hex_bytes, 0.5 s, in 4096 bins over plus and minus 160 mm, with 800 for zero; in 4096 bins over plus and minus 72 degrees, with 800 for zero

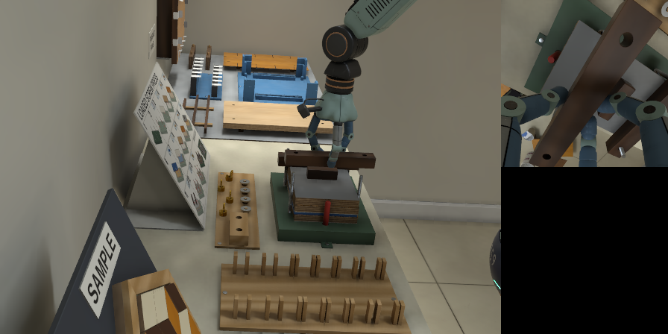R 207 513 1278, -1 100 0, -6 0 100, 28, tips 0 -28 147, 13 13 143, -13 13 143. Base. Camera 671, 3 40 92, 100 -7 0

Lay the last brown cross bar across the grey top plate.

7DC81E85F7F980681BEB78008347F07B77DB7E383D7DB7E8800800800
